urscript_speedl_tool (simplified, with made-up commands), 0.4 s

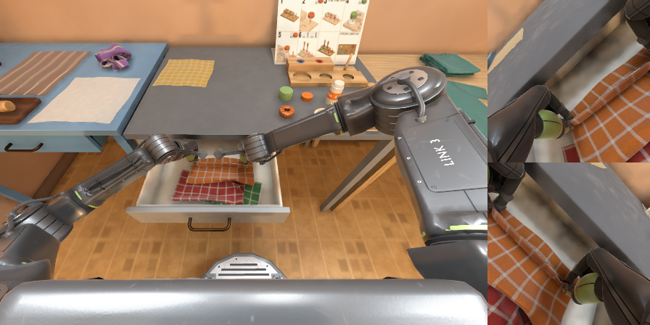R 5 558 388, 1 100 -7, -16 7 98, 0, tips 12 42 124, 17 50 125, 6 45 62, -10 42 56, -22 42 51. L -187 558 399, 0 100 -1, -14 -1 -99, 0, tips 9 -43 124, 17 -50 125, 6 -45 63, -10 -43 56, -22 -41 51. Base. Head 0 54. Camera 1306, 0 82 58, 100 0 0

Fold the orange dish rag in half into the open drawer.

right: speedl(in_tool([0.000, 0.000, 0.007, 0.00, 0.00, 0.00]), a=5)
right: rq_move(254)
right: set_thumb([0.000, 0.000, 0.000])
right: set_index([0.000, 0.000, 0.000])
right: set_middle([0.000, 0.000, 0.000])
right: set_ring([0.000, 0.000, 0.000])
right: set_little([0.000, 0.000, 0.000])
left: speedl(in_tool([0.001, -0.002, 0.007, 0.00, 0.00, 0.00]), a=5)
left: rq_move(255)
left: set_thumb([0.000, 0.000, 0.000])
left: set_index([0.000, 0.000, 0.000])
left: set_middle([0.000, 0.000, 0.000])
left: set_ring([0.000, 0.000, 0.000])
left: set_little([0.000, 0.000, 0.000])
set_base([0.000, 0.000, 0.000])
set_head([0.00, 0.00])
